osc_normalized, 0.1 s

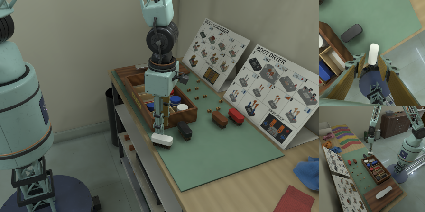R 541 -314 914, 1 2 -100, -67 -74 -2, 42. Base. Camera 229 -1028 1525, 32 76 -56, 92 -39 0

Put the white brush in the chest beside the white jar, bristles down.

[-0.002, -0.003, -0.004, 0.003, 0.001, -0.011, 0.52, 0.000, 0.000, 0.000]
